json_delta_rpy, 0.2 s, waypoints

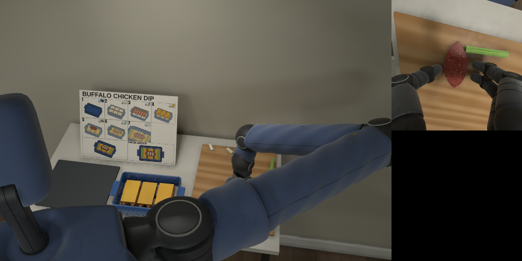R 500 -555 37, 1 1 -100, 29 96 1, 65, tips 0 -45 172, 15 43 173, -15 43 173. Camera -334 -163 1332, 69 -19 -70, -28 -96 -2

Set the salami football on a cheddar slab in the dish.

{"arm": {"position": {"x": -1.3, "y": 0.6, "z": -16.1}, "rotation": {"roll": 0.2, "pitch": -0.2, "yaw": 0.1}, "grip": 0.35, "thumb": {"thumb_x": 0.0, "thumb_y": 6.0, "thumb_z": -9.0}, "index": {"index_x": 0.0, "index_y": -6.0, "index_z": -7.9}, "middle": {"middle_x": 0.0, "middle_y": -5.0, "middle_z": -8.0}}}
